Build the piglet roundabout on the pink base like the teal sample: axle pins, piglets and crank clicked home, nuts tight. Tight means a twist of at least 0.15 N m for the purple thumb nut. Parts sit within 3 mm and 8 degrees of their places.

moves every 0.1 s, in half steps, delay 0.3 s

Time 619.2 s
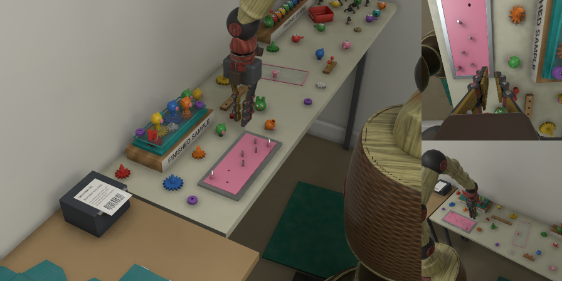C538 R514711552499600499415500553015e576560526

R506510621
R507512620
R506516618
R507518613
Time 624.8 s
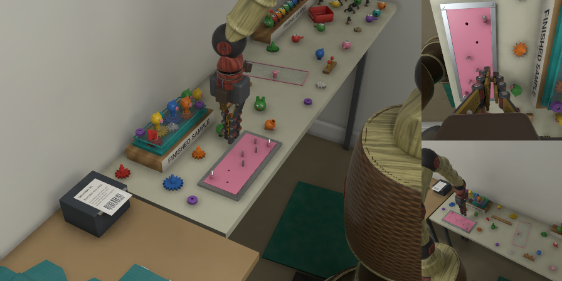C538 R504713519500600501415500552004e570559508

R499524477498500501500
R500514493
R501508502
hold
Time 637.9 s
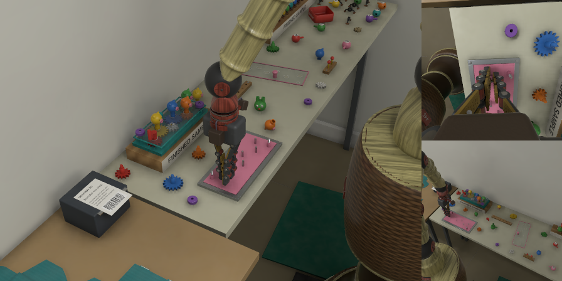C538 R501719495500600500415500553004e565562497

hold
hold
hold
R502508503
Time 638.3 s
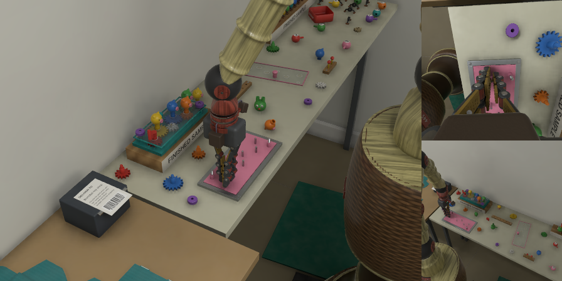C538 R501721495500600500415500553004e564563498

R502512503
R502516503
R502516503
R502512503
hold
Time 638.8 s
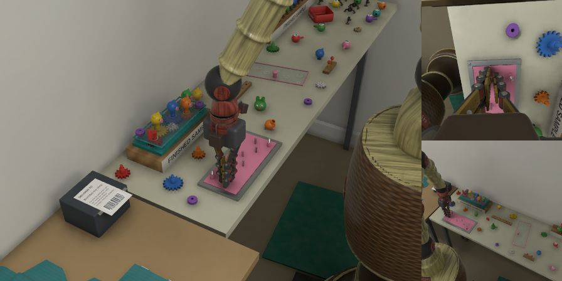C538 R501722495500600500415500553005e563564498

hold
R502504503498500501510
R502500503498500501509
R502498503
hold
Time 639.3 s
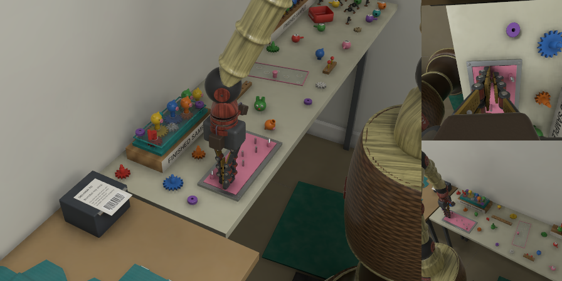C538 R501722495501600500415500553004e563564498

hold
hold
hold
hold
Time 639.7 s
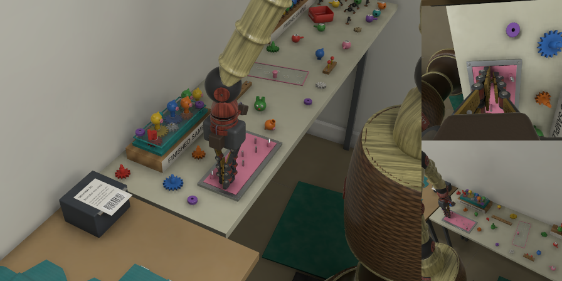C538 R501722496500600500415500553014e563564498

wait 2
R501490502
R503478505
R511458517
R525446534500498500529
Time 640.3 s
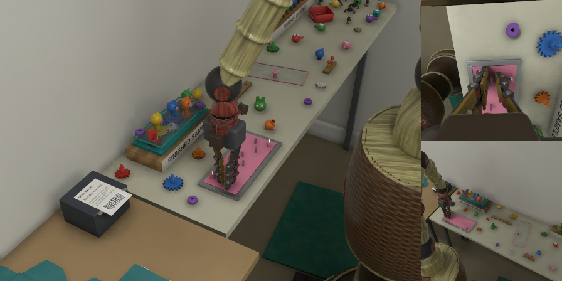C538 R501721496500600500415500553015e563563498

R541446559
R559458581
R566472596499498498500
R566482600
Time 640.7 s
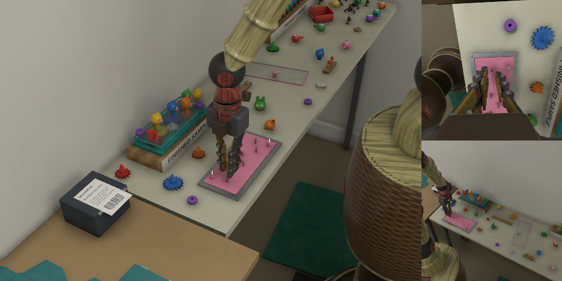C538 R507711504500600500415500552017e573557500

R568492599499498498500
R569496601500498500500
R569500601502496499500
R571504599
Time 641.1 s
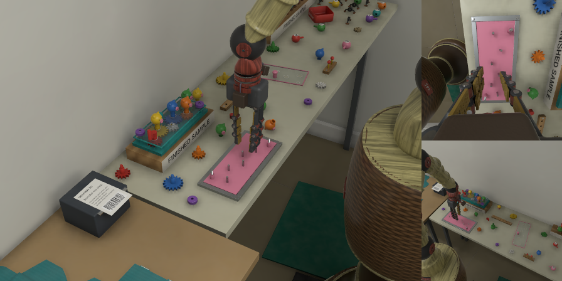C538 R519707521499600499414500551043e583552508

R571508599501498497500
R572510601499498498500
R570510602
R569512601501498497500
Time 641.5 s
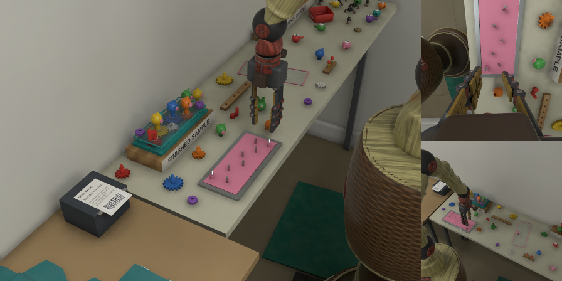C538 R532707540499600500413500549044e589552516

R569514601502496499500
R569516601
R569516601502498499500
R569516601501498497500
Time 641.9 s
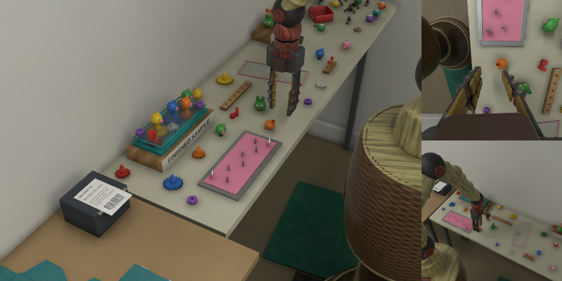C538 R546708560499600499412500548044e594553526

R568520599501498497500
R568520599
R568522599502496499500
R568522599
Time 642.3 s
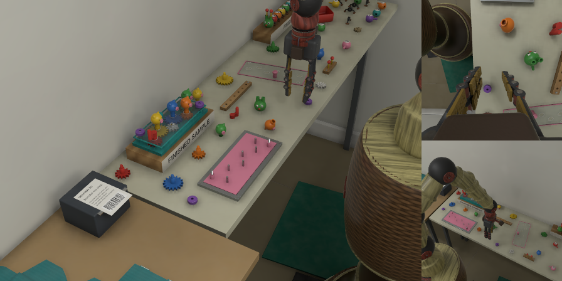C538 R560711580499600499411500546044e598556537

R567526597
R563528595501498497500
R552530578
R538526557502498499500
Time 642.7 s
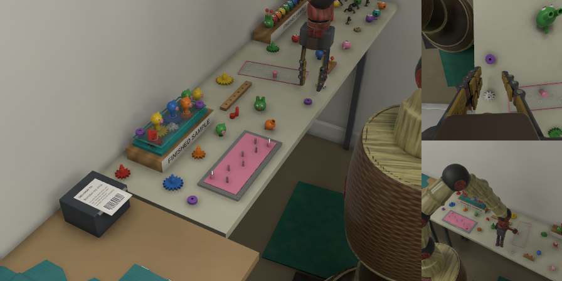C538 R574714599499600499411499545044e603562550

R520518530
hold
hold
hold
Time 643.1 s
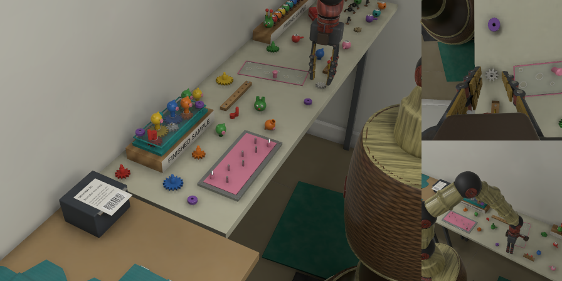C538 R582718611499600499410500544044e606567558

hold
hold
R502506503
hold
hold
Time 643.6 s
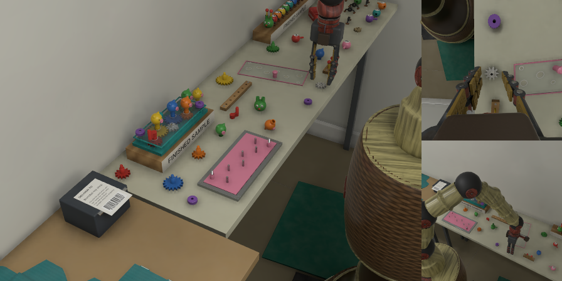C538 R581719611500600500410500544044e606567558

hold
R502512506
R501522509
R502530506
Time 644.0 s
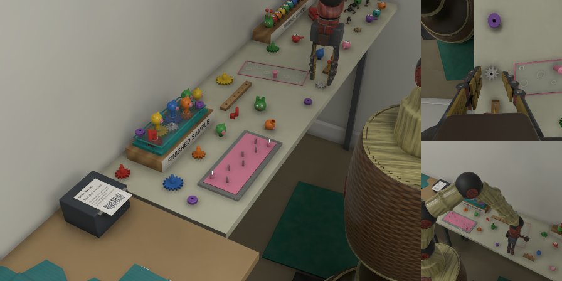C538 R581719611500600500410500544044e606567558

R502526503
R503518501
R501508502
hold
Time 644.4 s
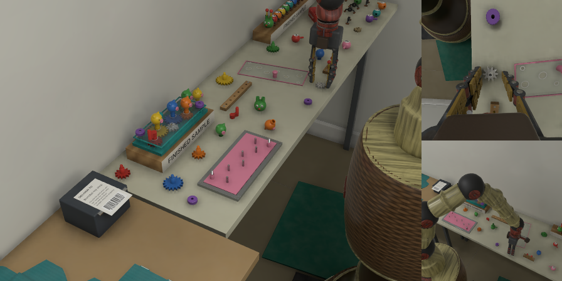C538 R581723612500600500410500544044e605570561

R501502502500500500480
hold
hold
hold
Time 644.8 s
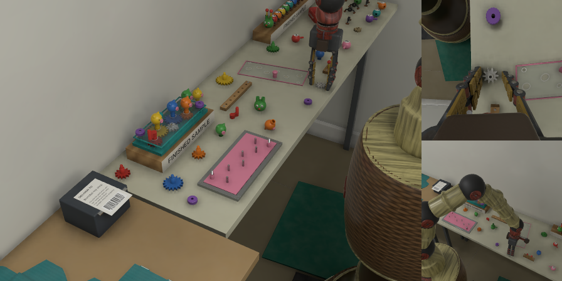C538 R581724612500600500410500544044e605571562

hold
hold
hold
hold
hold
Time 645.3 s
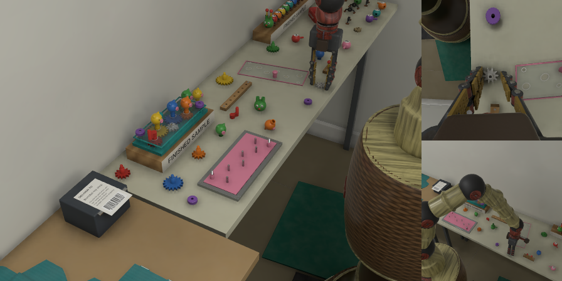C538 R581724612500600500410500544032e605571561

hold
R504500502500500500490
R502494499
R492484488
R480476470499502498500
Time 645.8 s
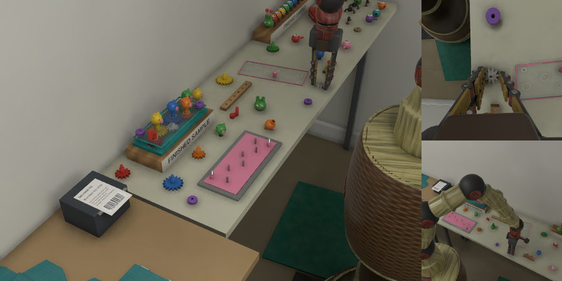C538 R581724612500600500410500544031e605571561

R465472447499504498500
R451474429498506501500
R443478418498508501500
R443482413498508501500
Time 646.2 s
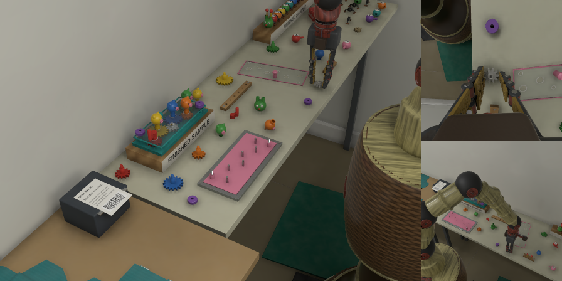C538 R576718604501600501411501545031e603566555

R443486413498508501500
R441488412497508502500
R440490413497508502500
R441492412498508501500
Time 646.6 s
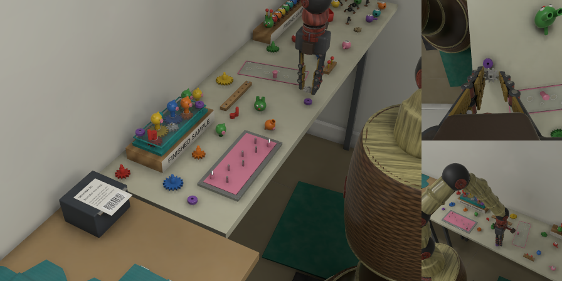C538 R563714586501600501414500550031e598560543

R441494412498508501500
R441494412498508501500
R441494412497506502500
R440494413497506502500
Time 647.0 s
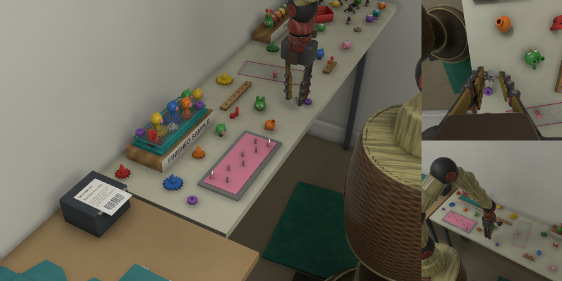C538 R552712570501600501416500555031e593556532

R440496413497508502500
R440498413497508502500
R439500411498508501500
R439500411498508501500
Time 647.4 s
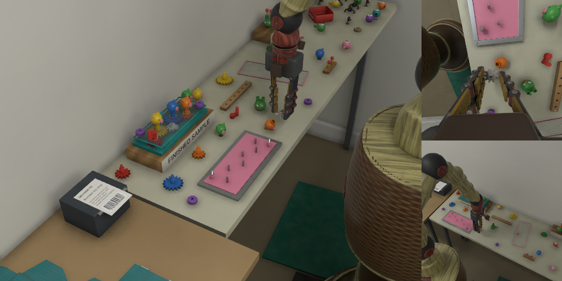C538 R539711551501600501419500559031e589554522

R439502411497508502500
R440504413498508504500
R441510414497506502500
R446514418498506501500
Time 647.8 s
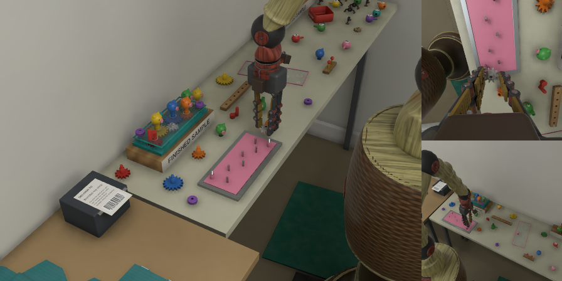C538 R527711532501600501423500563031e583554513

R455520436498506501500
R471524457
R487522480497502502500
R497514495
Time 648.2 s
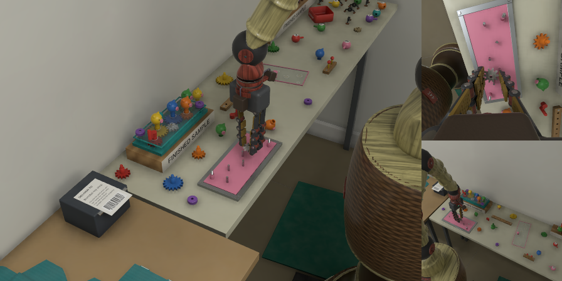C538 R515713516501600502426500567031e576556506

R502508503
hold
hold
R501502502
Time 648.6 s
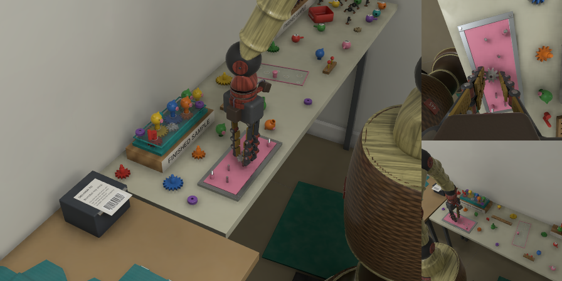C538 R513716513500600500426500568031e574558506

hold
hold
hold
hold
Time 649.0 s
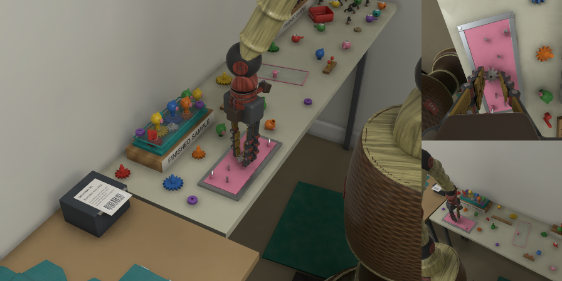C538 R513716513500600500426500568031e573558506

R502500503
R502498503
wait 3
R503502505
R503504505
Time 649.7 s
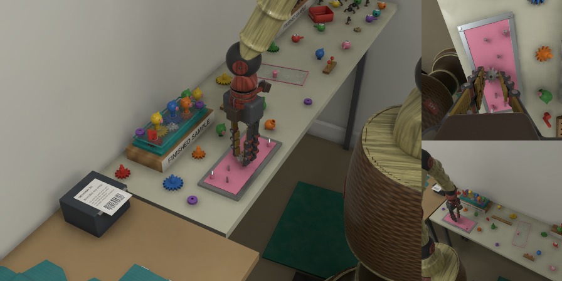C538 R513716513500600500426500568031e574558506

R502508503
R502510503
R502510503
R502508503
R502506503
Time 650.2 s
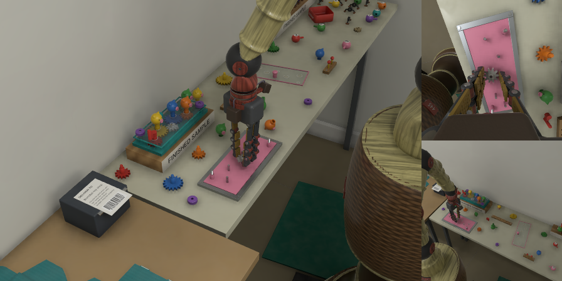C538 R513717513500600500426500568031e573559506

hold
hold
hold
R503508501
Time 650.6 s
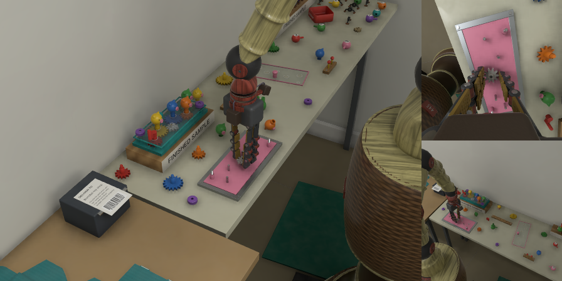C538 R513718513500600500426500568031e572559506

R503516501
R504520502
R502518503
R502512503
hold
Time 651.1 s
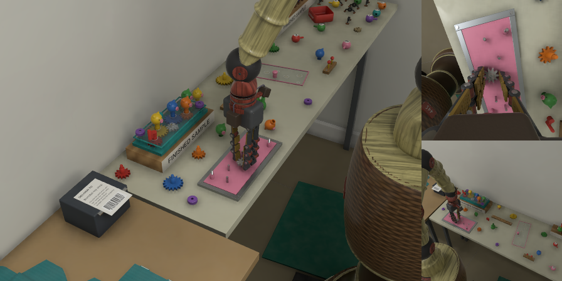C538 R513721513500600500426500568031e570561506

hold
R504502502498500501510
R504502502498500501509
hold
hold
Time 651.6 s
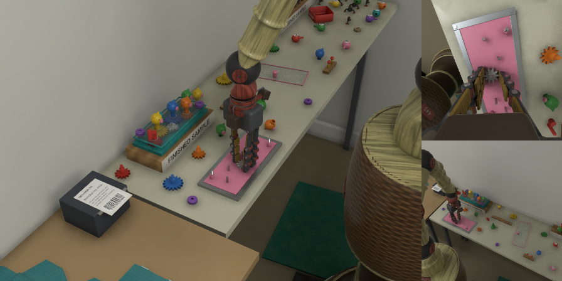C538 R513722513500600500426500568031e569562507

hold
R502500503
hold
hold
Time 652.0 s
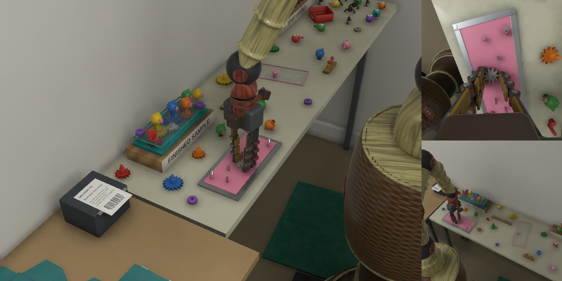C538 R513722513500600500426500568037e570562507

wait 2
R502494503
R501484502500502500500
R489468498500504500500
R472458494500508500486
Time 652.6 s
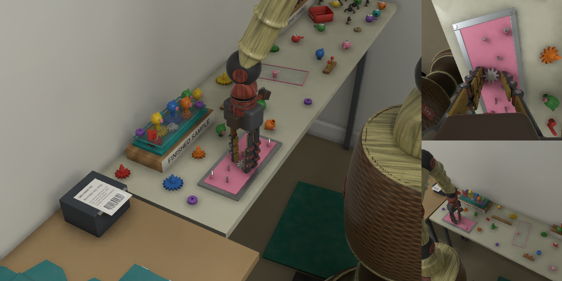C538 R513722513500600500426500568040e570561507

R443458487500514500500
R422466480497522499500
R409476474497524499500
R404484475498526501500
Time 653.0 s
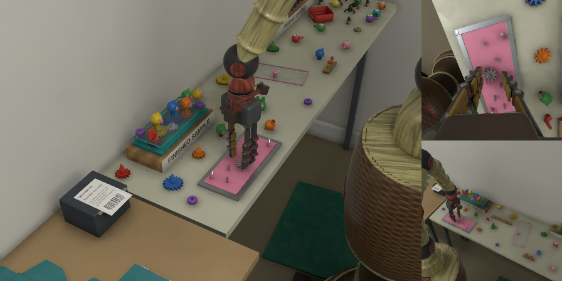C538 R509715512500600501429499571040e572558505

R406490474501526502500
R407498473501526502500
R407504473498524501500
R415514477498524501500
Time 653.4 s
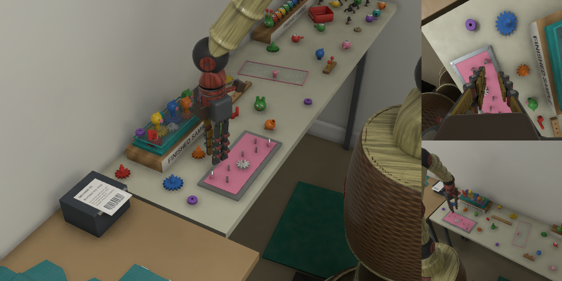C538 R487710506501600500445500583026e563562502

R436522483499518503500
R462526489499512503500
R483516497
hold
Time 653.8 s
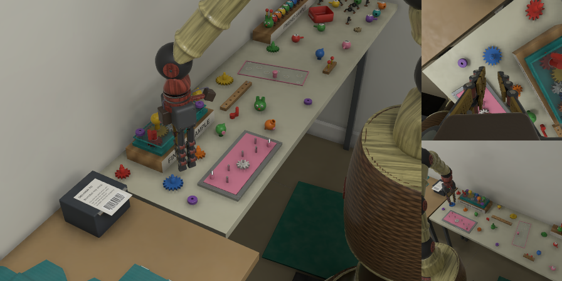C538 R471711500501600500458500591026e552570500

hold
hold
R503516501
R503532498
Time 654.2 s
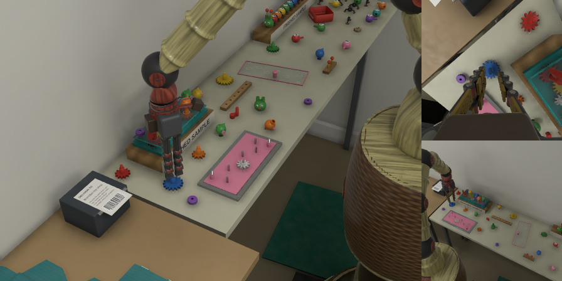C538 R467714499500600500461500592026e550572499

R503540498
R503534501
R504520502
R504508502
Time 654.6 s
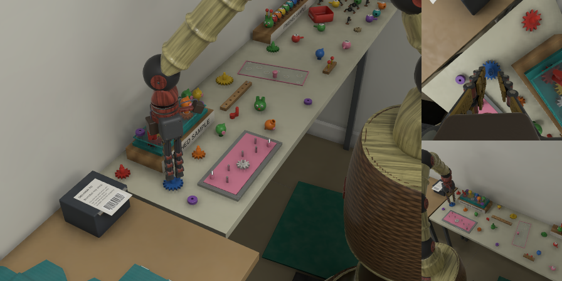C538 R467719499500600500461500592026e548575499

hold
R504500502500500500481
hold
hold
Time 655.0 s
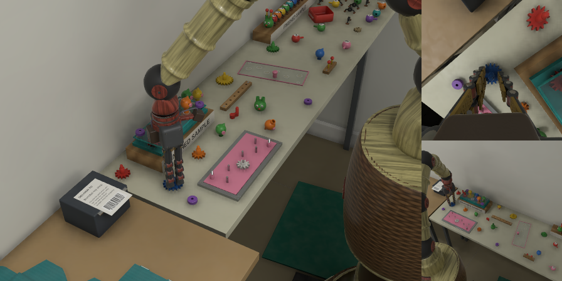C538 R467722499500600500461500592026e547576499

hold
hold
hold
hold
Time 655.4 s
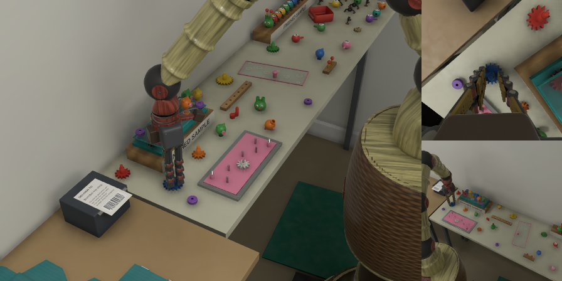C538 R467722499500600500461500592017e547576499

hold
hold
hold
R502496503
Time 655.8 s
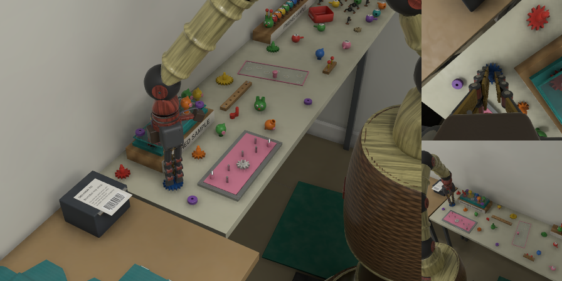C538 R467722499500600500461500592012e547576499

R505490504
R516470509
R533452517
R557444532
R581452542
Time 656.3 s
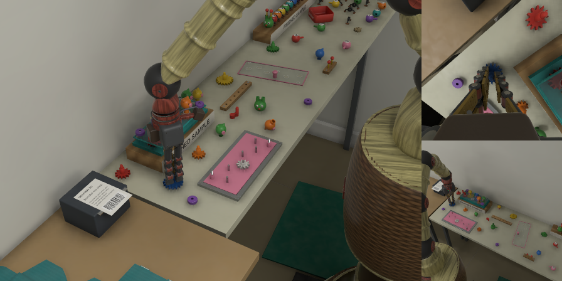C538 R468719499500600500461500592012e548574499

R594466551
R598478553
R600488553
R601494555
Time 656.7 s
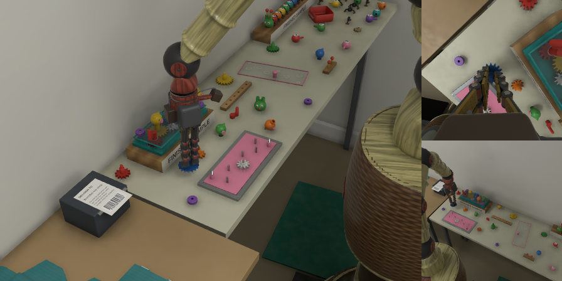C538 R483709507499600500461499592012e561563503

R600504553
R595514550499498498500
R573524541
R549528527
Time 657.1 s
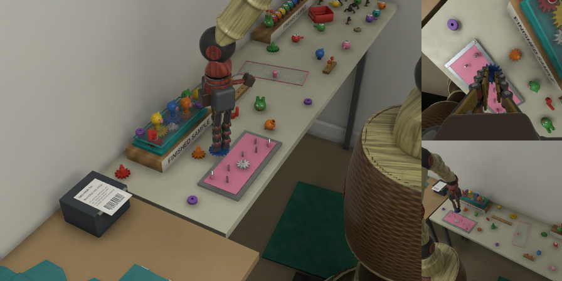C538 R503708517499600500461500592012e574557507

R524524515501500497500
R509516506
R502508503
R504506502
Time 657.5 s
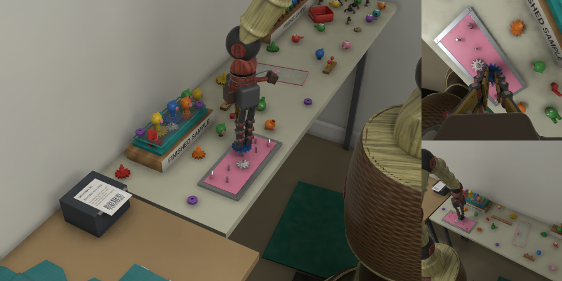C538 R514712523500600500461500592012e576557510

hold
hold
hold
R501502502
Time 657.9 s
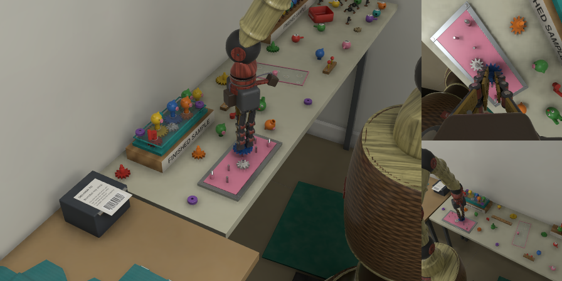C538 R514713523500600500461500592012e575558510

R501504502
R502508503498498501500
R502510503
R502510503
R502508503500500500500
